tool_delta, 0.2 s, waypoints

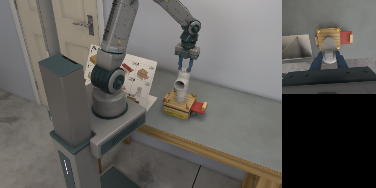R 234 677 1140, -1 100 0, 90 0 -44, 39. Base. Camera 944, 1 59 80, 100 -2 0

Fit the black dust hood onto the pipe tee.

R502500494 B500500500
